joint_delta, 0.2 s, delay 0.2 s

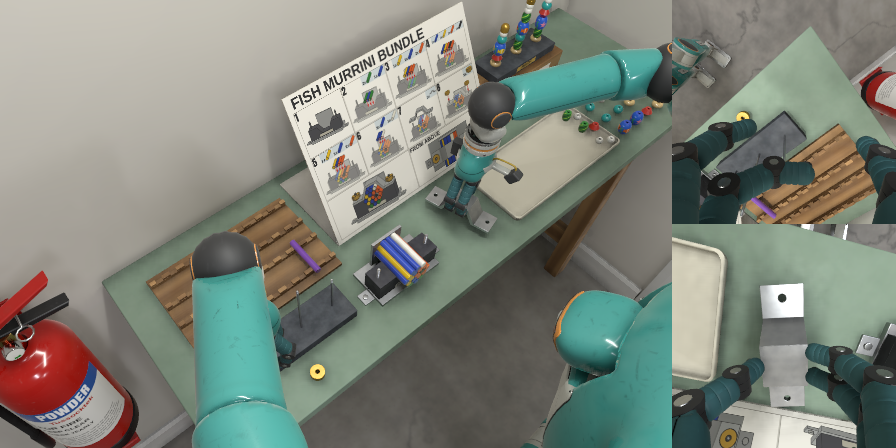R joints 79 56 -66 101 85 -89 -38, 464 -176 61, 0 0 -100, -16 99 0, 34, tips 0 -25 145, 12 26 146, -12 26 146. L joints 123 76 -119 97 -64 72 72, 474 323 172, -1 0 -100, 77 64 -1, 63, tips 0 72 145, 12 -31 146, -12 15 123. Torso joints 479. Base. Camera 176 468 933, 40 -41 -82, -72 -70 0

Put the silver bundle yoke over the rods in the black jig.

R586426501470547449302485t500521492i500484495m500484495 L495496499496501498498500t500500500i500500500m500500500 T501 B500500500
